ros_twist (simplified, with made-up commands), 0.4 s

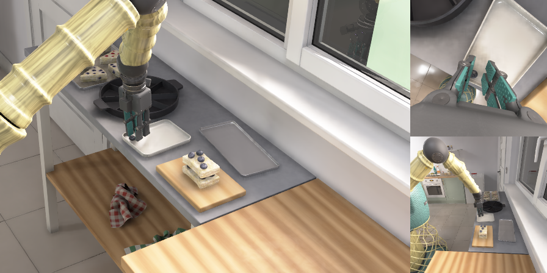R 714 -43 35, 9 2 -100, 9 -100 -1, 25. Base. Camera -396 -1335 1105, 62 57 -54, 70 -71 5

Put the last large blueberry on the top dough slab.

twist: {linear: {x: -0.007, y: 0.006, z: -0.004}, angular: {x: 0.04, y: -0.54, z: 0.00}}
gripper: {position: 0.025}
cmd_vel: {linear: {x: 0.000, y: 0.000}, angular: {z: 0.000}}
